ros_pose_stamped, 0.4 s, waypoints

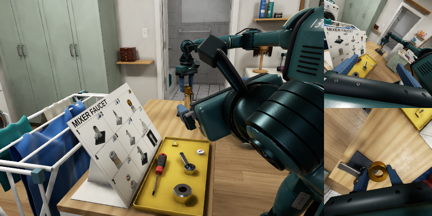R 493 -442 183, -1 1 -100, 58 81 0, 49. L 339 282 382, 34 -92 -19, -86 -39 33, 110. Base. Camera 332 667 508, 24 -90 -36, -97 -24 -3
right_pose: {position: {x: 0.4926, y: -0.4421, z: 0.1833}, orientation: {x: -0.307, y: -0.952, z: -0.004, w: 0.005}}
right_gripper: {position: 0.0492}
left_pose: {position: {x: 0.3391, y: 0.2825, z: 0.3817}, orientation: {x: 0.700, y: -0.325, z: 0.451, w: 0.448}}
left_gripper: {position: 0.1100}
base: {forward: 0.0000, left: 0.0000, turn_left: 0.000}

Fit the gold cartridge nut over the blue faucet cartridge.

right_pose: {position: {x: 0.5123, y: -0.5760, z: 0.2075}, orientation: {x: -0.275, y: -0.961, z: -0.002, w: 0.003}}
right_gripper: {position: 0.0392}
base: {forward: -0.0001, left: -0.0001, turn_left: 0.000}
